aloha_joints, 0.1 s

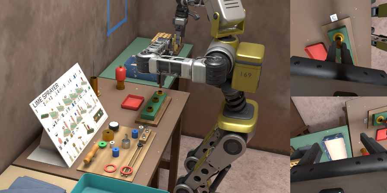R joints -9 103 27 124 -69 97 -141, 312 -346 280, 0 0 -100, 0 100 0, 110. L joints 84 -6 -94 86 84 -87 153, 348 -118 114, 0 0 -100, -87 49 0, 13. Torso joints 399. Base. Camera -106 1689 1021, 25 -85 -47, -95 -30 4
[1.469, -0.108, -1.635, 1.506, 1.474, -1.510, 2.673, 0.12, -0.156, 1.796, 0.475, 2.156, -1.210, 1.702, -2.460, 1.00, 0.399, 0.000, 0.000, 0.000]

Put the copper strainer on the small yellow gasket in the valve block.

[1.465, -0.105, -1.639, 1.506, 1.470, -1.506, 2.672, 0.08, -0.156, 1.796, 0.475, 2.156, -1.210, 1.702, -2.460, 1.00, 0.399, 0.000, 0.000, 0.000]
